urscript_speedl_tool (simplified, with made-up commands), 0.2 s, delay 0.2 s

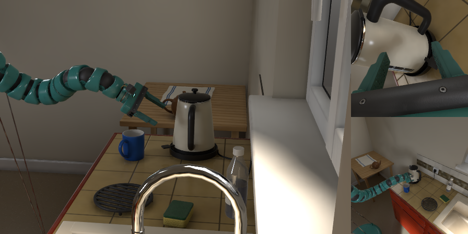R -60 561 1700, 84 54 1, -36 58 -73, 67. Camera 736, 0 32 95, 100 0 0

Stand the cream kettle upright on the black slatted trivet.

speedl(in_tool([0.024, 0.020, 0.027, -0.07, 0.08, -0.03]), a=5)
rq_move(101)
